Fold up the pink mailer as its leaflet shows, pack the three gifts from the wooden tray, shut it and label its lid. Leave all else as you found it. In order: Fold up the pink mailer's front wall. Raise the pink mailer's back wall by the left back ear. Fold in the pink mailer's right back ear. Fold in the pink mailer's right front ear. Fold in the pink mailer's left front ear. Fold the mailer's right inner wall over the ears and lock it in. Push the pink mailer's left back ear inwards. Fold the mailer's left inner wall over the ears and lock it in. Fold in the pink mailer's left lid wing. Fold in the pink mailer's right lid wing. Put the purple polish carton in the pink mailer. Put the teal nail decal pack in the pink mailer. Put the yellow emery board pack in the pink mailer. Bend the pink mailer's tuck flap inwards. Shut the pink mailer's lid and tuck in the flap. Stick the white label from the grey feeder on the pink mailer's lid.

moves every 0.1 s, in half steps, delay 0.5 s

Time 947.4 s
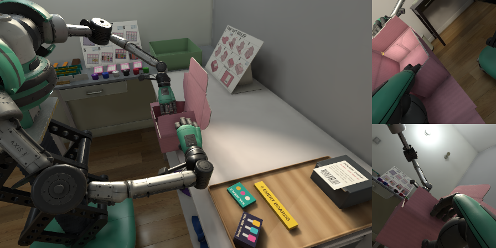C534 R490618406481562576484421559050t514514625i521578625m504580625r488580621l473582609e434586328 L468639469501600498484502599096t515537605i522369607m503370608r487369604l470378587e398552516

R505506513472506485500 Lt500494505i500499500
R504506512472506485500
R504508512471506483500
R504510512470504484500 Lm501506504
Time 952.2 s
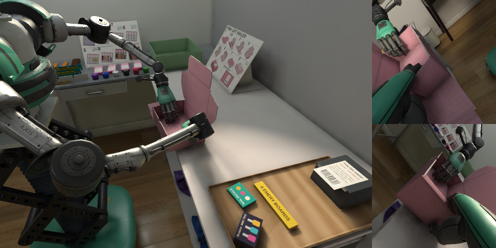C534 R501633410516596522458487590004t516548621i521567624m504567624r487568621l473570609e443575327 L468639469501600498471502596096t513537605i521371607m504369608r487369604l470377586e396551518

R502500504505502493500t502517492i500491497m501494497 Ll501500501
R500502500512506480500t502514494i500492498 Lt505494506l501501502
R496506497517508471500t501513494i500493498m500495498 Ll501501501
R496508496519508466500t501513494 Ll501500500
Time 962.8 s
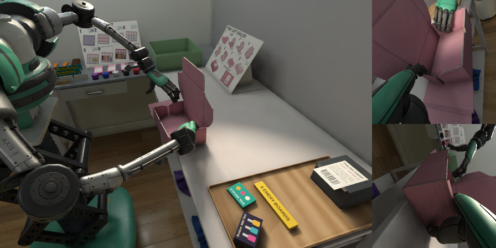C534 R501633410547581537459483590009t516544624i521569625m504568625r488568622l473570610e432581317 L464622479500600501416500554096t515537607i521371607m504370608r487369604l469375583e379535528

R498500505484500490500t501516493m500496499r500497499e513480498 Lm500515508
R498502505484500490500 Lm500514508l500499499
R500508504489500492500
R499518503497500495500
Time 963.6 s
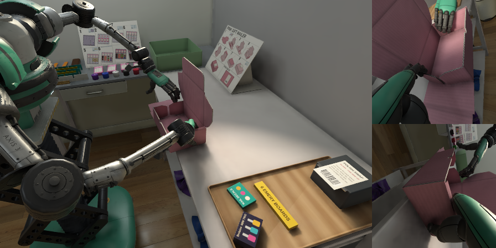C534 R501633409550583525458497591005t516546623i521566625m504566625r487566621l473570610e435577316 L464622479500600501416500554096t515537607i521371607m505371609r487369604l469376584e379535528

hold
R501520502498500496500t499513494r501500500l500499500
R501524502t499511495i500495499m500497499
R501528502499500494500t499510496i500496499m500498499 Ll499498497
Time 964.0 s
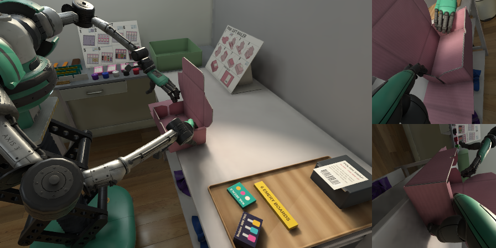C534 R501633410551582526458497591005t516546623i521566625m504566625r487566621l473570610e435577316 L464622479500600501416500554096t515537607i521371607m504370609r487369604l470376585e379535528

R501534502501500493500t500509496i500497499l500499500 Lm500512507
R500538500t500509497i500498500
R500544500498500492500m500499500
R500546500t500508497
Ri500498499l500499500
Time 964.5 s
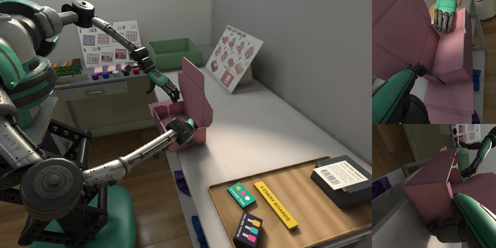C534 R501633410551582526458497591005t516546623i521566625m504566624r488566621l473569610e435577316 L464622479501600501416500555096t515537607i521371607m504370609r487369604l470377586e379535528

Lm502513506
hold
hold
R500546500499498489500t499507498i500499500l500499500
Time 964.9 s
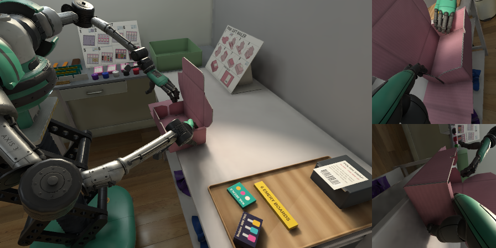C534 R501633410552581526459497591006t517546624i521566625m504566625r488566621l473568610e435577316 L464622479500600501416500555096t515537607i521371607m503369608r487369604l470377586e379535528

R500548500t499506498
R500550500t499505498m500499500r499500500
R500552500i500499500
R500552500498500487500l499499500
R500554500
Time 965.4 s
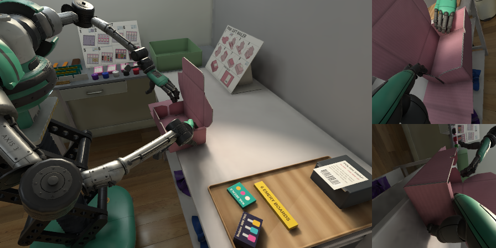C534 R501633410551582526459497591006t517545624i521566625m504566625r488566621l473567610e435577316 L464622479500600501416500555096t515537607i521371607m503370608r487369604l470377586e379535528

Rt499505498i499500500 Lm503513506
hold
Rm500499500
Lm502513507
Ri501500500 Lm502513507
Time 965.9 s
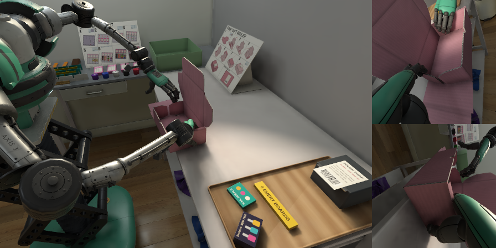C534 R501633410552581527459496591007t516544624i521567625m504566625r487567621l473566610e435578316 L464622479500600501416500554096t515537607i521371607m503369608r487369604l470377586e379535528

Rt500509497i501498499 L499514503
R499552498t500511496i500496499m500498499 L499504503
Rt500511496 L496478493504496512500
L493446472505488515500
L500430446505478515500m500501500e523460488
L512442422504470516500m499491495e550462479
L523464408500466518500m498489494e575468467
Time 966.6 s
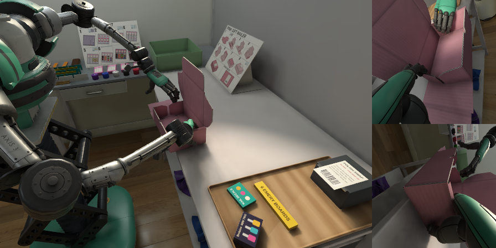C534 R501633410552581527459496591007t516545624i521567625m504566625r487567621l472566610e435578316 L464622479500600501416499554096t515537607i521371607m504370608r487369604l470377586e379535528

R499552498 L527480403498464519500e586480457
L535474401499464516500m499496498e590474443
L537480401498466514500e590476434
L542488401497466513500
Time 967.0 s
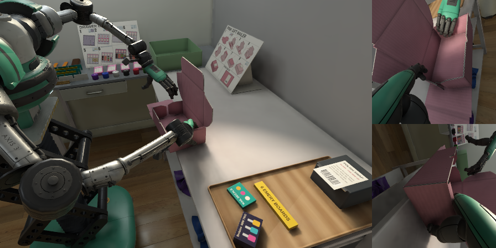C534 R501633410552581527458496591006t516546624i521566625m504566625r487567621l472566610e434577316 L462611472492600503411491545096t515537607i521371607m506380613r487369604l470377586e383528526

L548496400496468513500
L555496400496470511500
L557496400496470511500e570500408
L556500402496470509500
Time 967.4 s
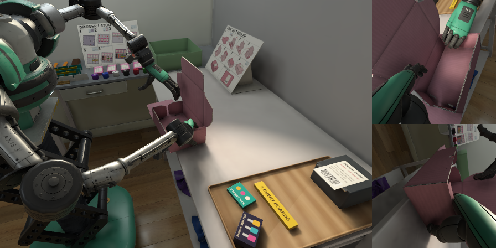C534 R501633410551581527458496591006t516546624i521566625m504566625r487567621l472566610e435578316 L466606455482598500405483525096t515537607i521371607m504370608r487369604l470377586e396525519

L559508403497468508500
L557526413499472507500
L556544425498478505500
L544548449499486503500
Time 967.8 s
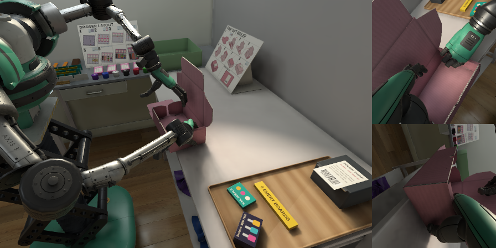C534 R501633410551581527458496591006t516546624i521566625m504566625r487567621l472566610e435578316 L474603435475596493403475504096t515537607i521371607m504370608r487369604l470377585e413524504

L526530476498492501500e511516463
hold
hold
hold
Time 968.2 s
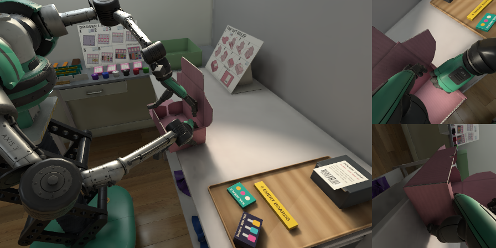C534 R501633410552581527459496591006t516546624i521566625m504566625r487567621l472566610e435578316 L484604415471595486406469484096t515537607i521371607m504370608r487369604l470376585e425527484

hold
hold
L508506503
L511506504
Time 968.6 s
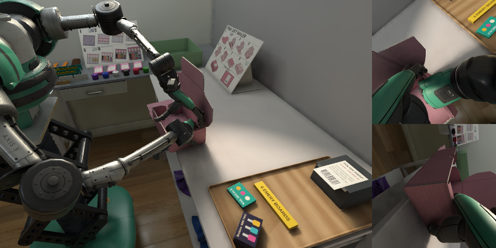C534 R501633410551581527458496591006t516546624i521566625m504566625r487567621l472566610e435578316 L489610408471594483408467478096t515537607i521371607m504370608r487369604l470376585e428532474

hold
hold
L505508502
L505518502
L505530502
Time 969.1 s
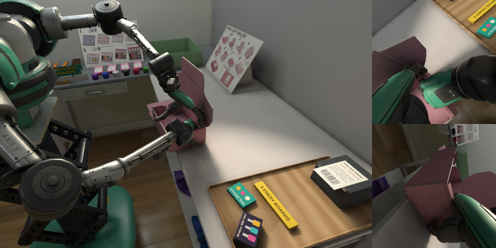C534 R501633410552581527459496591006t516546624i521566625m504566625r487567621l472566610e435578316 L489610408471594483408468478096t515537607i521371607m504370608r487369604l470376585e428532474

L504530500
L504526500
L504524500m501499501
hold
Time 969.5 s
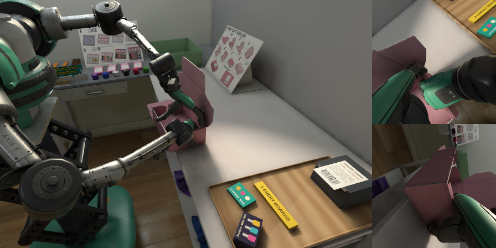C534 R501633410552581527459496591006t516546624i521566625m504566625r487567621l472566610e435578316 L489611408471594483408468478096t515537607i521371607m504370608r487369604l469376585e428532474

Lm501498502
hold
hold
L503524501496502511500m502497501
